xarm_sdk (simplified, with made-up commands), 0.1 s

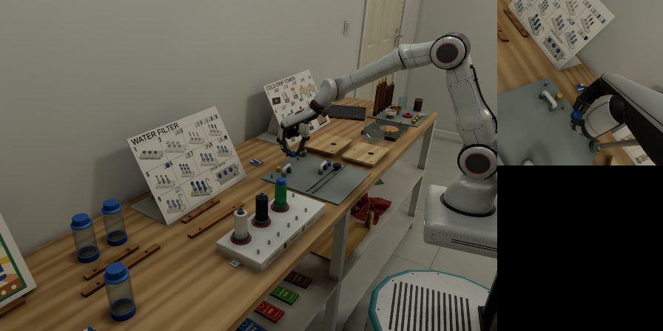R 706 -65 855, 1 0 -100, 99 16 1, 21, tips 22 45 177, 33 87 178, 9 88 178, -14 59 81, -31 59 73. Base. Camera 296 1364 1517, 35 -83 -44, -92 -39 0
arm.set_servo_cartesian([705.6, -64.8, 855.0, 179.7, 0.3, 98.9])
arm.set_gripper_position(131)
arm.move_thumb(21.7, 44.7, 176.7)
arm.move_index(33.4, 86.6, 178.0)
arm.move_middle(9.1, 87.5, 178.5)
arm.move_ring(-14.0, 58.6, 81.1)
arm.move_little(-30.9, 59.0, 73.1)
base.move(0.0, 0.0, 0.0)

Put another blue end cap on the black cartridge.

arm.set_servo_cartesian([700.1, -12.5, 878.1, 180.2, 0.1, 100.4])
arm.set_gripper_position(39)
arm.move_thumb(21.7, 59.7, 172.7)
arm.move_index(32.4, 80.6, 176.0)
arm.move_middle(8.1, 78.6, 174.5)
arm.move_ring(-14.9, 60.1, 79.9)
arm.move_little(-30.7, 59.6, 71.8)
